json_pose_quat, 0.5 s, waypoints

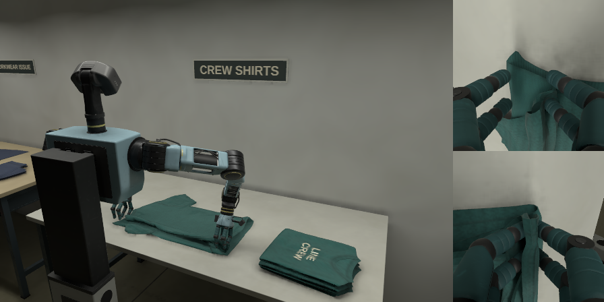R 347 -344 36, -42 0 -91, -91 4 42, 0, tips 18 -4 131, 19 9 132, -19 10 133, -19 -4 130. L 387 257 35, -34 0 -94, 94 -3 -34, 37, tips 19 26 131, 19 -27 131, -19 -27 131, -19 27 131. Base. Camera -794 -880 865, 87 39 -30, 40 -92 -2
{"right": {"position": [0.347, -0.344, 0.036], "rotation": [0.154, 0.677, -0.704, -0.150], "gripper": 0.000, "thumb": [0.018, -0.004, 0.131], "index": [0.019, 0.009, 0.132], "middle": [-0.019, 0.010, 0.133], "ring": [-0.019, -0.004, 0.130]}, "left": {"position": [0.387, 0.257, 0.035], "rotation": [0.122, -0.708, -0.684, 0.126], "gripper": 0.037, "thumb": [0.019, 0.026, 0.131], "index": [0.019, -0.027, 0.131], "middle": [-0.019, -0.027, 0.131], "ring": [-0.019, 0.027, 0.131]}, "base": [0.000, 0.000, 0.000]}

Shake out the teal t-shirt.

{"right": {"thumb": [0.018, 0.024, 0.112], "index": [0.019, -0.032, 0.101], "middle": [-0.019, -0.032, 0.101], "ring": [-0.019, 0.031, 0.103]}, "left": {"position": [0.396, 0.259, 0.077], "rotation": [0.087, -0.714, -0.689, 0.092], "gripper": 0.044, "thumb": [0.019, 0.030, 0.131], "index": [0.019, -0.030, 0.131], "middle": [-0.019, -0.030, 0.131], "ring": [-0.019, 0.030, 0.131]}}
